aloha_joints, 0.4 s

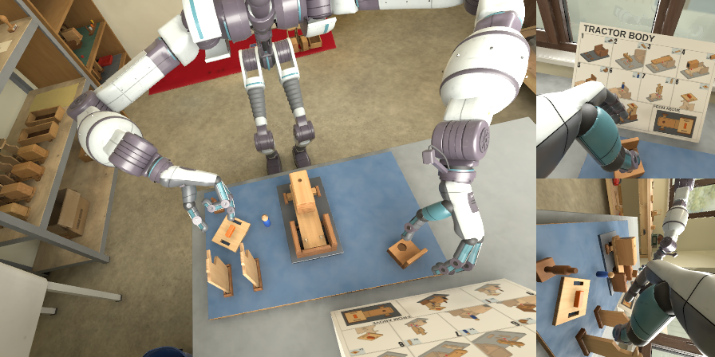R joints 100 66 -53 112 99 -48 -80, 785 -234 150, 76 14 -64, -18 98 0, 32, tips 22 22 154, 22 94 155, 8 54 93. L joints 145 51 -118 92 70 -31 94, 949 231 107, 24 -57 -79, -92 -39 0, 68, tips 22 -14 153, 30 -102 155, 6 -102 154. Torso joints 269. Base. Camera 1094 -40 771, -54 -6 -84, 15 97 -17
[2.532, 0.882, -2.053, 1.604, 1.218, -0.549, 1.634, 0.57, 0.022, -0.014, 0.153, 0.030, -0.102, 0.155, 0.006, -0.102, 0.154, 1.740, 1.145, -0.919, 1.953, 1.734, -0.834, -1.401, 0.27, 0.022, 0.022, 0.154, 0.022, 0.094, 0.155, 0.008, 0.054, 0.093, 0.269, 0.000, 0.000, 0.000]

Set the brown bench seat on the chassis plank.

[2.518, 0.873, -2.050, 1.595, 1.217, -0.546, 1.638, 0.50, 0.022, -0.019, 0.153, 0.030, -0.097, 0.155, 0.006, -0.097, 0.154, 1.739, 1.144, -0.919, 1.953, 1.735, -0.834, -1.402, 0.27, 0.022, 0.022, 0.154, 0.022, 0.094, 0.155, 0.008, 0.054, 0.093, 0.269, 0.000, 0.000, 0.000]
